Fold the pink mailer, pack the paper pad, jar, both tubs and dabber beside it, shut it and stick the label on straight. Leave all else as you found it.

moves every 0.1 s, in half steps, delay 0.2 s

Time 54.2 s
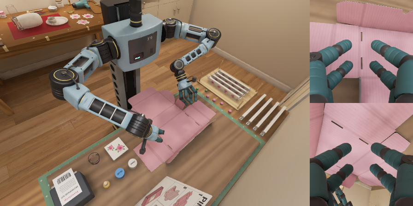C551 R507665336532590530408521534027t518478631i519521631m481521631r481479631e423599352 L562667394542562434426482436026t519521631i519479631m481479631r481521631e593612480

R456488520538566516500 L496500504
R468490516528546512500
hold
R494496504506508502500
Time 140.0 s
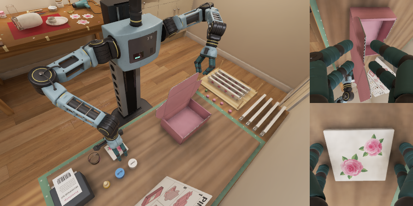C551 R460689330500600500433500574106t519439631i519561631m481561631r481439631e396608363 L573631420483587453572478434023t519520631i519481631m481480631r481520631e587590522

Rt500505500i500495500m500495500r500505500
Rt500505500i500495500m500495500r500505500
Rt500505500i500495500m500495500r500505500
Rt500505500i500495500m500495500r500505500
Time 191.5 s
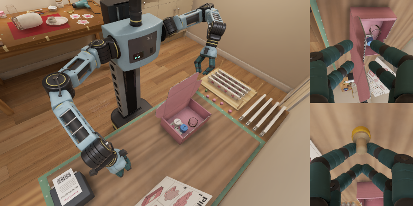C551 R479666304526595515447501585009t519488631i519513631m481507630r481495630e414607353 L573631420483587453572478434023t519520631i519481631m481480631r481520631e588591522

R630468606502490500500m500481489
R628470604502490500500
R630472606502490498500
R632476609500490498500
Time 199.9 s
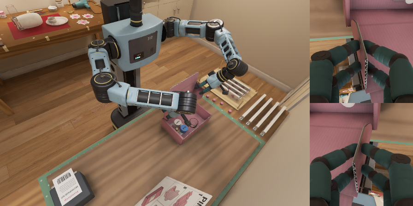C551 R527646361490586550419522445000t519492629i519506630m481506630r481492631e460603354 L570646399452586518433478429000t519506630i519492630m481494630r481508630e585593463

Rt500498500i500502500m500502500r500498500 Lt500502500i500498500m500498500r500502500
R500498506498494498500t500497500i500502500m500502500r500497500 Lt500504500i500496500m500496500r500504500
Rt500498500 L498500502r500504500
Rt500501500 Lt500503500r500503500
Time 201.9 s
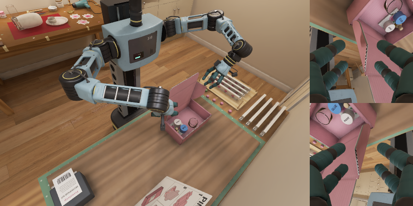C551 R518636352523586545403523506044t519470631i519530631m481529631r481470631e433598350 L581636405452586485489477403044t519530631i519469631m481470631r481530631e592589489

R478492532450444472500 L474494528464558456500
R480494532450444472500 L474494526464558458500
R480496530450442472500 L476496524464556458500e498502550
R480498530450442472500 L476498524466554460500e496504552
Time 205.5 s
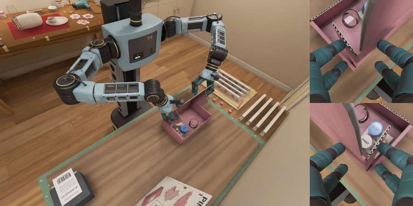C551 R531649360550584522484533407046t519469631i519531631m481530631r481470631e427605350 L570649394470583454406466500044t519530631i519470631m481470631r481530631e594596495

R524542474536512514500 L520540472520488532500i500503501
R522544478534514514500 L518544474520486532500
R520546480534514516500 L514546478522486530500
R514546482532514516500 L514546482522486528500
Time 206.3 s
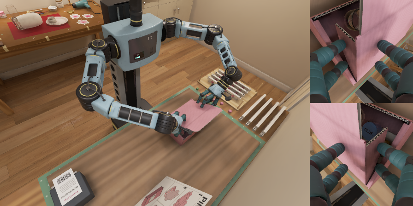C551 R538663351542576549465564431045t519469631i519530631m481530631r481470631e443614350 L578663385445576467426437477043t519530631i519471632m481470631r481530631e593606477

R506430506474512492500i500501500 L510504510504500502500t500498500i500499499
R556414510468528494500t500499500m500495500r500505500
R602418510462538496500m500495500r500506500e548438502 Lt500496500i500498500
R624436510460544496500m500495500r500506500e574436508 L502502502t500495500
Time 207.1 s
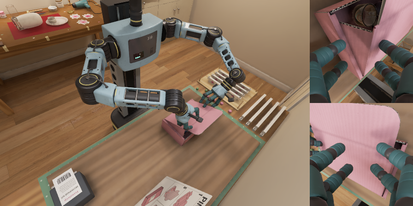C551 R552648349553583516448547428044t519470631i519529631m481521631r481479631e447602351 L582665388442575470429435474046t519532632i519470631m481470631r481530631e593608476

R562596436496506498500m500495500r500506500 L482458526484512478500t500511500i500489500m500489500r500511500
R538608456502502502500m500495500r500506500 L470458534478524462500t500512500e508456558
R514598480506500504500m500496501r500506500 L454460536472534452500
R502580494508500506500m500497501r500506500 L444464534472538446500r500503500
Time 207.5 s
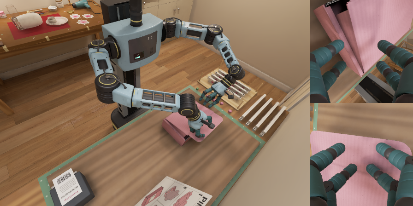C551 R567658341555583504442541430043t519470631i519528631m481514631r481486631e462606354 L581661390445577468426437477051t519533631i519466631m481466631r481534631e594606481

R496560500512500506500m500497501r500506500 L434470522470542444500
R494552508514500508500m500498502r500505500 L428478510468544440500t500501500
R494544510514500508500m500500502 L426488496468544442500
R498530504510500508500t500501500i500499500m500504502r500504498 L428494488468542444500
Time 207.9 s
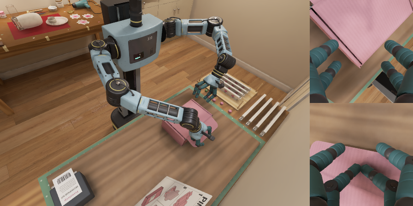C551 R569671338552585508441543432043t519470631i519529631m481505629r481492632e468614357 L573655395463586464408462503065t519540631i519460631m481459631r481540631e594598491

R512508476498500500500t500508499i500490498m500498499r500514494 L428496486470540446500
R526486450484500490500t500513497i500481495m500490495r500522489 L428498486470540446500
R530460444476502486500t500516495i500476492m500485491r500527484 L430500486470540446500
R526438456478502486500t500513496i500481493m500483490r500526485 L428500484470540446500
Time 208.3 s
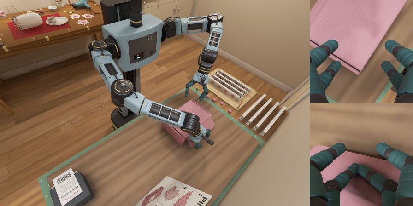C551 R569676338549586513439545434039t519472631i519527631m481502628r481491633e472617360 L562654393484588455405498530065t519541631i519459631m481459631r481541631e593594490

R514432476t500499503i500504504m500503503r500502499 L428500484470540446500
R502442494498500498500t500497504i500507506m500504502r500501499 L430502482470540446500
R496462502t500498503i500506506 L432508476468542444500
Rt500503501i500500502 L434518470468540444500e480504422
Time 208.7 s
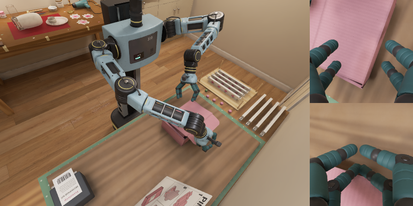C551 R574668330555583503442541430004t519486628i519506625m481503629r481492632e475614361 L551654390499582442419533549065t519541631i519459631m481459631r481541631e592590484

Rt500504500i500497501 L444530462474532458500e476518418
Rt500505500i500496500m500499500 L454536456482520474500e476524424
Rt500505500i500495500 L470536460
Rt500505500i500495500r500502500 L482530470496504494500
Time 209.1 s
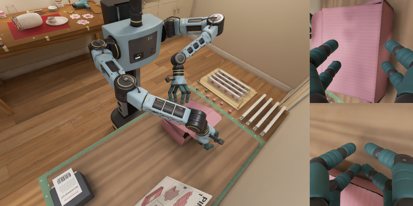C551 R574663330555584504442542430011t519485631i519512631m481507631r481492632e475611361 L541656386508571430444561556066t519541631i519459631m481459631r481541631e588590471

Rt500505500i500495500 L492518484
Rt500505500m500501500 L498510494
Rt500502499i500497499m500497498r500505498
Rt500508496i500488494m500487494r500514493
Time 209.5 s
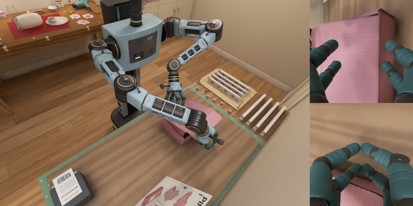C551 R574663330555584504442542430000t519491631i519507631m481507631r481493632e475611361 L536662379509566426453569556065t519541631i519459631m481459631r481541631e585594463

Rt500503498i500494497m500493497r500507497
Rm500494498
Rm500495498
hold
R498498504m500495498
Rt500502499r500505498
R498498504i500496498
hold
Rm500496498
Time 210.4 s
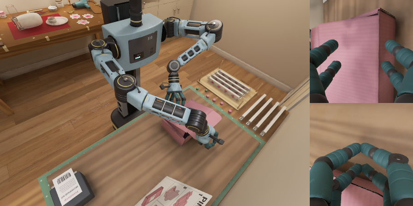C551 R574663330555584504442542430000t519493631i519505631m481507631r481494632e475611361 L536662378509566426453569556065t519541631i519459631m481459631r481541631e585594462

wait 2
R504490502496500498500 L502510498500500502500
R508484500494498496500 L506520494500498502500
R504484504496498498500r500504497 L508528490502498502500
R494492510504498502500t500502499 L508530492
R482506522514498508500m500496498 L504520494502498500500
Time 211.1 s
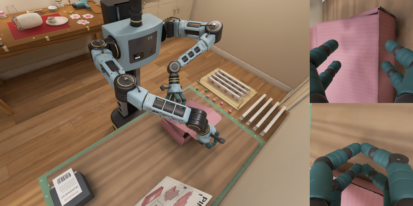C551 R575662330556583503443541429000t519493631i519505631m481507631r481494632e475611361 L537664378509566426453568555065t519541631i519459631m481459631r481541631e586595462

R474516530520498512500
R472522532522498514500 L500502500
R474522532520498514500
R476524532518500514500 L502500498498500500500
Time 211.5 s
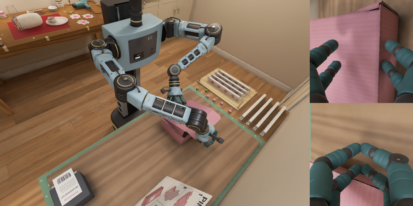C551 R573663333552585509441544432000t519492631i519505631m481507630r481494631e475611361 L538668377509568427452567556065t519541631i519459631m481459631r481542631e585598461

R476524530518500514500 L502500498
R476524530516500512500t500502499m500497498 Lr500495501
R476520530514498512500i500497498
R476512530514498512500 Lr500495501
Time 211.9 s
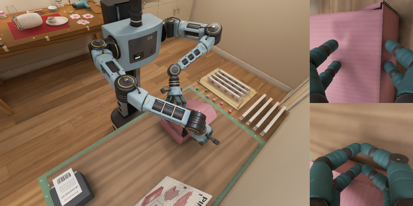C551 R569667337545587519438546437000t519492631i519505631m481507630r481494631e475613362 L538668377509568427451567556065t519541631i519459631m481459631r481544631e585597461

R476506530516500512500 Lr500494500
R478502528516500512500
R480502524512500510500 Lr500493500
R486500518r500503499
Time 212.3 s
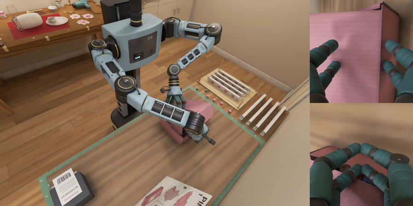C551 R565669342539588527435547440000t519493630i519506630m481507630r481494631e475614362 L537667377510567426452568555065t519541631i519459631m481458631r481543631e585598461

R492498512504500504500 Lm500502501
R496496508 Lm500503501
Lm500504501
hold
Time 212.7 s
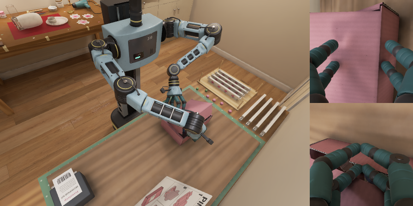C551 R563670344536588530433547442000t519493630i519506630m481508630r481495631e474614361 L538667377510566426452569555065t519541631i519459631m481456630r481540631e585598461

Lm500505501
R496498504502502502500 L502504498506502504500m500506501r500497500
R490498506506504506500 L504506500512506510500
R488500506508506506500 L506508498518506516500m500507501r500498500
L506508496522504518500
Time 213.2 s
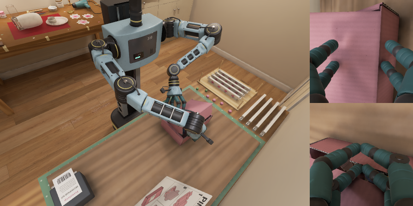C551 R563670344536588531433547442000t519493630i519506630m481508630r481495631e475614361 L538667377510567426452568555065t519541631i519459631m481456631r481540631e585598461

L506508494522502520500m500509501
L506506494522502520500r500499500
R502494496496500498500 L504508494522500520500m500509501r500500501
R512488484490500492500 L504508494524500518500m500510501r500501500
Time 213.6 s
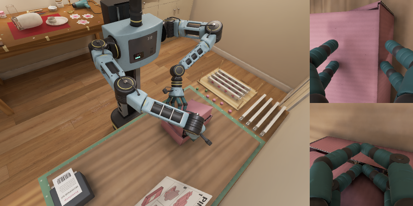C551 R562670345534588533431547446000t519493630i519506630m481508630r481495631e475614361 L538668376503573432449560562065t519541631i519459631m481456631r481539631e585595462

R520474476484500488500 L506510494526500520500
R520454476482502488500 L506512492526500522500m500509500
R516436480484502488500 L506510492528500524500r500501500
R510422488 L506510494530500526500
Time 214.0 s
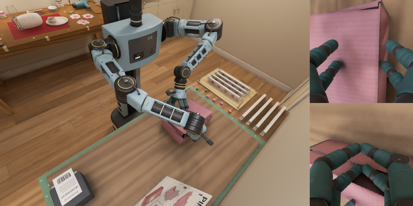C551 R564668342537588529432547444000t519493630i519506630m481508630r481494631e475613361 L539670375494582443443544570066t519541631i519459631m481460632r481540631e584592462

R504430492494500494500 L502510494526500522500m500504500e496518486
R502454498 Lm500502500
L498504500508500508500m500501500
Lm500501500
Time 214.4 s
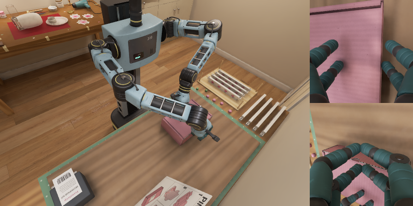C551 R566657339542588523434547441000t519493630i519506630m481508630r481494631e474608360 L540671374483588457439524575066t519541631i519459631m481463631r481541631e584593460

Lm500501500
Lm500499500
hold
Lm500498501
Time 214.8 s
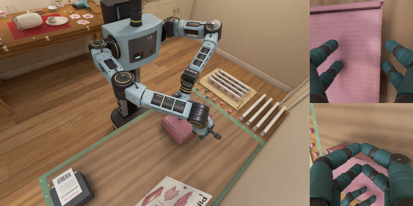C551 R566654339542588522435547440000t519493630i519506630m481508630r481494631e474607361 L540671374480589459438521576066t519541631i519459631m481463631r481541631e584593460

R498500500 Lm500498501
Lm500497501
L500506500m500497501
Lm500496501
R498500500
Lm500495501
Lm500495501
R492502496500504504500m500497499r500502499 L500504502500500500500m500495501
R458516474498520516500t500497500i500502500m500502500r500497500 L498494504488500490500m500495501
R420532448496540530500t500489501i500511501m500511501r500487501e462484476 L494476508476500480500
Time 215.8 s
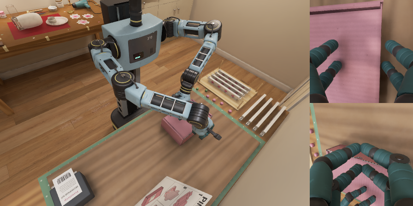C551 R566654339543588522435547441000t519493630i519506630m481508630r481494631e474607361 L540671374480589459438521576066t519541631i519459631m481460631r481541631e584593460

R394538436494552538500t500485501i500517501m500517501r500482501 L490442510474500480500m500499500
R382536434492558540500 L490416510482498486500t500495500i500505500m500502499
R376536436488562540500r500491500 L498428512498478502500r500501500
R372536434486564540500m500503500 L508454516512456516500t500495500i500505500m500503499
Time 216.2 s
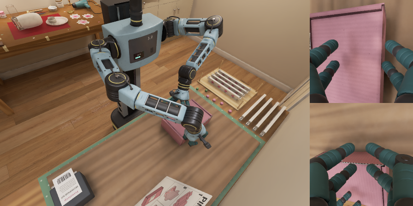C551 R554660330531594512417534456020t519481631i519517631m481519631r481482632e468605357 L540666375489585449440535572065t519541631i519459631m481456632r481541631e583588461

R372534436484564538500r500499499 L514478518522438528500t500495500i500505500m500504500
R374528440482564536500m500499500r500500499 L516486518526430532500t500495500i500505500m500505500e496492502
R370524446480566532500r500501500 L516488520528428534500t500495500i500505500m500505500e496494502
R364520447476568530500t500501500r500501500 L516488520526430534500t500495500i500505500m500505500e496494502
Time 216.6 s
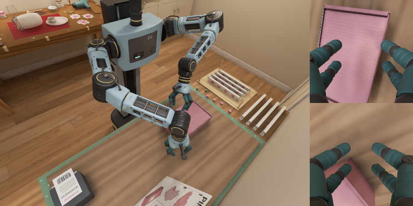C551 R532666318512599496401511489030t519477631i519523631m481524631r481476631e458602353 L541658377493588452421524556053t519534631i519465631m481460631r481542631e583583464

R360518449472570528500i500499500 L516486522526430534500t500495500i500505500m500505500e500498502
R358516453468572526500m500499500r500501500 L518488522528428534500t500495500i500505500m500505500
R360512459466572524500 L518488520528428532500t500495500i500505500m500505500
R360510467462570522500e450488498 L518490520526430532500t500495500i500505500m500505500
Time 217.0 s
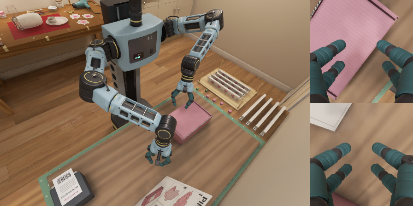C551 R512670310494598484403498523029t519478631i519523631m481523631r481477631e447600351 L544656380492592462403503526043t519529631i519470631m481465631r481542631e582582465

R362506473460568518500e448488500 L516488520526432532500t500495500i500505500m500505500
R364504479456568514500e440498502 L516488520526432532500t500495500i500505500m500505500
R362502485452568510500e430510504 L516488520526432532500t500495500i500505500m500505500
R360500491448568508500e428518506 L516490518524436530500t500495500i500505500m500505500
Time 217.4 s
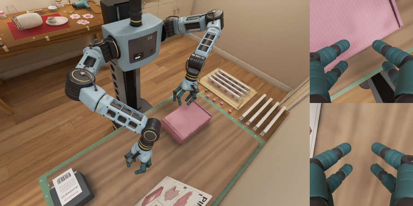C551 R485672302470590469424497565028t519478631i519522631m481522631r481478631e437598350 L547654384486596474404480478030t519522631i519476631m481471631r481542631e583582466

R364498497446566506500e424528510 L512492516518450522500t500495500i500505500m500505500
R374494504444562502500e426526514 L510494512512466514500t500495500i500505500m500505500
R380492512442560498500e428524518 Lt500495500i500505500m500505500
R382490520438560494500 L502498504504494504500t500495500i500505500m500505500
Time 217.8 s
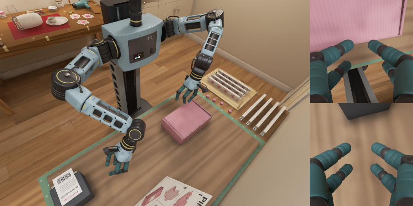C551 R462672300454578459454518587028t519478631i519522631m481522631r481478631e423600351 L549653387479596480422471444018t519516631i519482631m481477631r481542631e584582468

R390490526438556492500 Lt500495500i500505500m500505500
R398490530438552490500 L500500502500500500500t500495500i500505500m500505500
R404488538436548486500 Lt500495500i500505500m500505500
R414488542436546482500 Lt500495500i500505500m500505500
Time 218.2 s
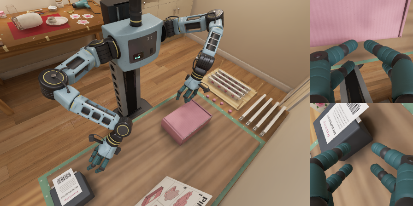C551 R444671302443567452482547587028t519478631i519522631m481522631r481478631e410604355 L549652387477596482426471440008t519511631i519487631m481482631r481542631e585583469

R438490534452532486500 Li500505500m500505500
Li500505500m500505500
Lm500505500
Lm500505500
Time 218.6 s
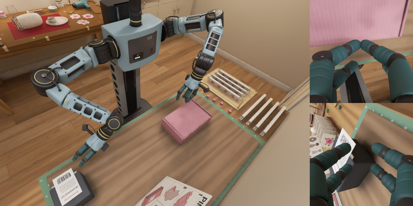C551 R429669308436554446509575565028t519478631i519522631m481522631r481478631e398608361 L549653387478596481426471440000t519506631i519492632m481488631r481542631e585583469

Lm500505500
Lt500496499i500506498m500503499r500497500
Lt500495498i500508497m500504498r500494500
Lt500498499i500503499m500502500r500496500
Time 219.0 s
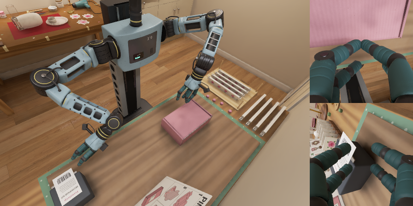C551 R428669309435553446510577563028t519478631i519522631m481522631r481478631e398608362 L550653387478596481426471440000t519506632i519493632m481493631r481542631e585583469

R502496504 L500498504r500495500
Lr500495500
Lr500495500
Lr500495500
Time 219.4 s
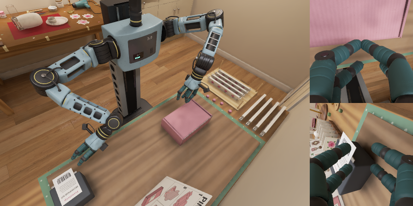C551 R428669309435553446510577563028t519478631i519522631m481522631r481478631e398608362 L550653387478596481426471440000t519506632i519493632m481496631r481537631e585583469

Lr500495500
Lr500495500
Lr500495500
R484502492 Lr500494500
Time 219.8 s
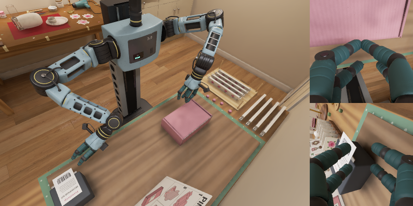C551 R428668309435553446510577563028t519478631i519522631m481522631r481478631e398608362 L550652387478596481426471440000t519506632i519493632m481496631r481531631e585583469

R458510470 Lr500494500
R442514458 Lr500494500
R444512460 Lr500494500
R456508468498500500500 Lr500494500
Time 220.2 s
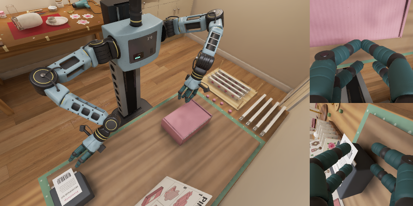C551 R424670306435553446510577564028t519478631i519522631m481522631r481478631e396609363 L550653387478596481426471440000t519506632i519493632m481496631r481525631e585583469

R464504472 Lr500494500
R472500480 Lr500494500
R482500488 Lr500494500
R492498498500500500500 Lr500494500
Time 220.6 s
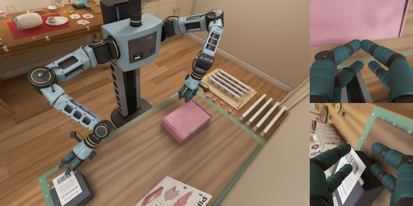C551 R417671300435553446510577563028t519478631i519522631m481522631r481478631e393610365 L550652387478596481426471440000t519506632i519493632m481496631r481518631e585583469

Lr500494500
Rt500506500i500495500m500496500r500505500 Lr500494500
Lr500494500
R500498502t500506500i500495500m500496500r500506500 Lr500494500
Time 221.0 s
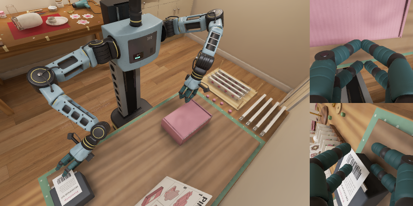C551 R415671299435553446510577563028t519478631i519522631m481522631r481478631e393610366 L549652387478596481426471440000t519506632i519493632m481496631r481512631e585583469

Rt500506500i500495500m500496500r500506500 Lt500497499i500505498m500503499r500496499
Rt500506500i500495500m500496500r500505500 Lt500495498i500508497m500506498r500495497
Rt500506500i500495500m500496500r500506500 Li500507497m500505498
Rt500506500i500495500m500496501r500506500 Lt500496498m500505498
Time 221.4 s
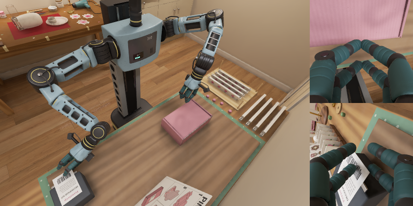C551 R415671298435553446510577563014t519486631i519516631m481517631r481485631e393610366 L549652387478596481426471440000t519506632i519493632m481495632r481508632e585583469

Rt500506500i500495500m500496501r500506500
Rt500505500i500495500m500495500r500506500 Lm500505498r500495498
Ri500495500m500494500r500501500
Ri500495500m500494500 Li500506497
